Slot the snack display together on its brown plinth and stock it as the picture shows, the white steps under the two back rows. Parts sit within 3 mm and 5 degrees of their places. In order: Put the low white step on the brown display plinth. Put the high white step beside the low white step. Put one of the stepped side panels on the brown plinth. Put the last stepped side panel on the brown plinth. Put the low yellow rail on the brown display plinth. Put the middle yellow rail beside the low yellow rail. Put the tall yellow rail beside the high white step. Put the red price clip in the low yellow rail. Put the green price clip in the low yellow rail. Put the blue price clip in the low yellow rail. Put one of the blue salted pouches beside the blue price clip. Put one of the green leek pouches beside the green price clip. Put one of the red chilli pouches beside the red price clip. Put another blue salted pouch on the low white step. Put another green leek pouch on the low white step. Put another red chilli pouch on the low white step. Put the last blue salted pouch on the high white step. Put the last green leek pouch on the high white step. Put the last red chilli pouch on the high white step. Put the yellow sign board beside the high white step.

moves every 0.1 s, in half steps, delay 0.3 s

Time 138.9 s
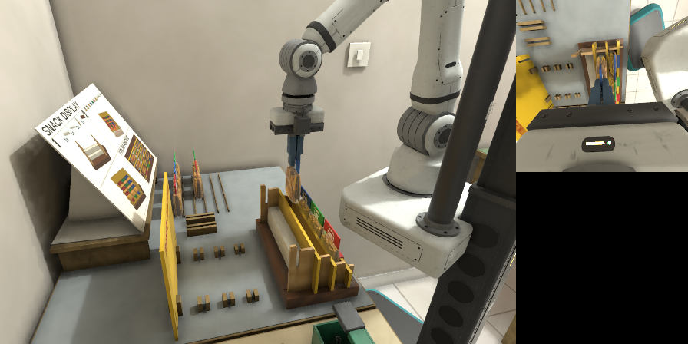C527 R523578420501600500597499523002e594467443

R500548500
R500552500
R500550500
R500542500
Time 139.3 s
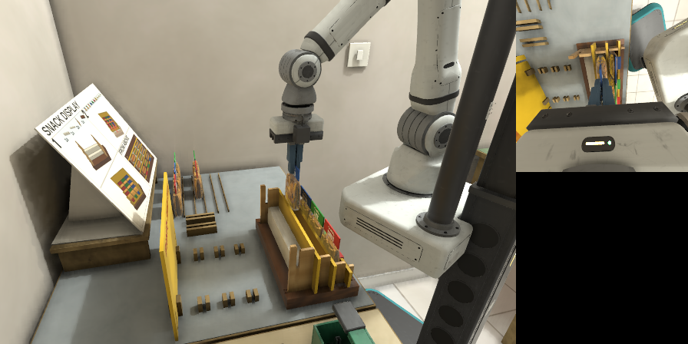C527 R523584420501600500597499523002e591467442

R502532499
R502518499
hold
hold
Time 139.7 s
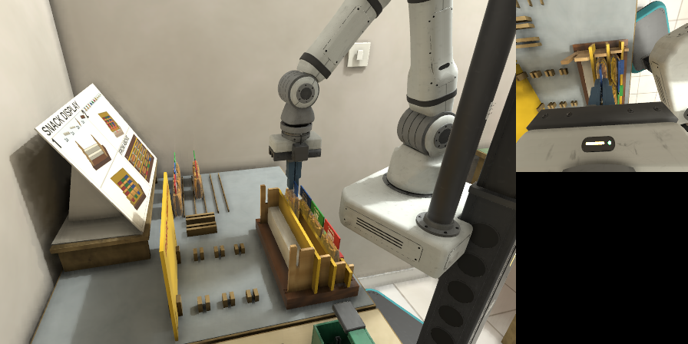C527 R523595420501600500597499522002e583470440

R500500500500500500514
R500500500500500500511
hold
hold
hold
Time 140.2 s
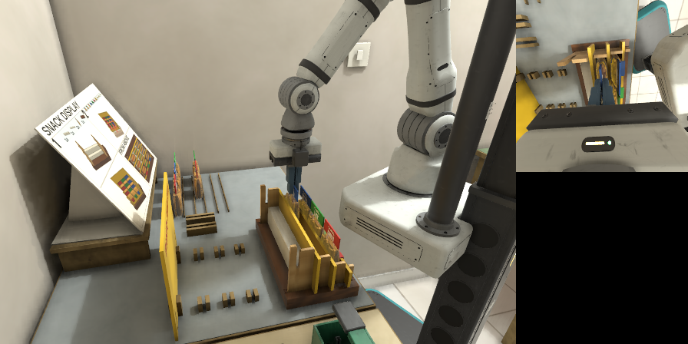C527 R523596420501600500597499522002e583470439

hold
R500482500
R497464504
R484452517
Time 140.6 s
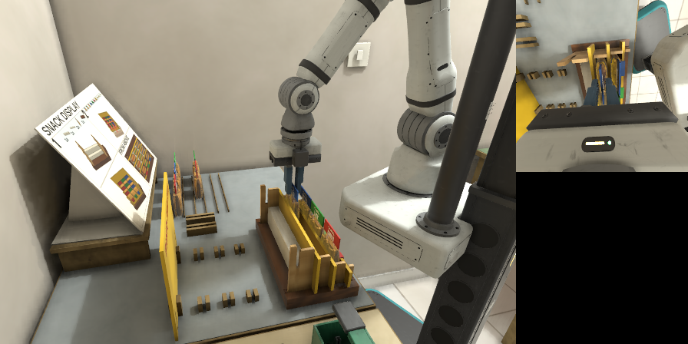C527 R523596420501600500597499523013e583470439

R466454536
R445470557
R433486569500500500505
R426496577
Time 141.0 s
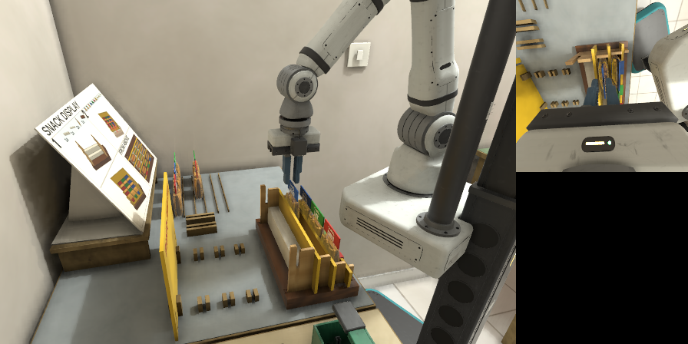C527 R519588423501600500597499523013e587469442

R424500578500500500504
R425504580
R424508578
R426510577
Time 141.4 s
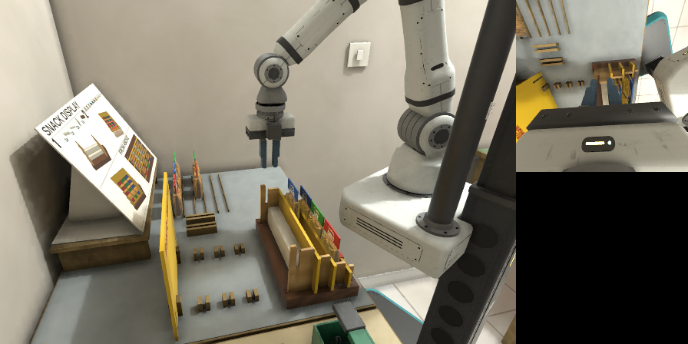C527 R505586438501600499597499523018e578471446

R426510577
R426510577503498501505
R426510577503498501503
R426512577501500502500
